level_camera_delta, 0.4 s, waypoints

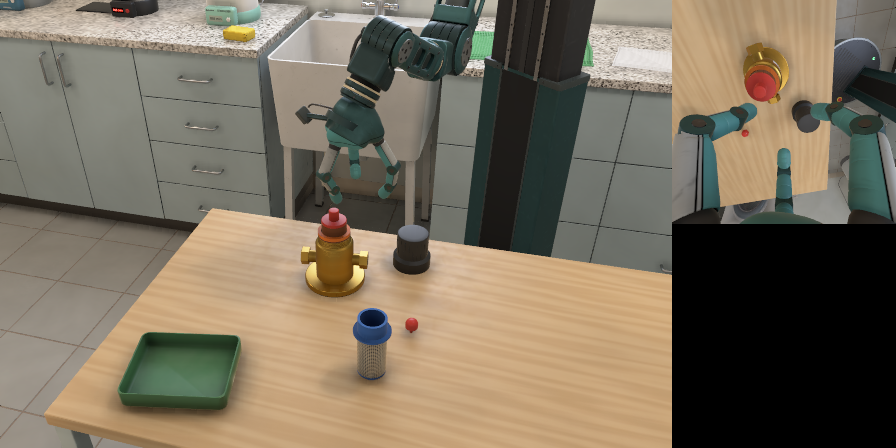R 31 552 945, 6 100 5, 82 -8 57, 72, tips 0 -45 152, 38 22 152, -38 22 152. Base. Camera 1603, -1 55 83, 100 1 0

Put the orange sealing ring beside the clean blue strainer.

R457513488495507507499i500500500m500500500 B500500500
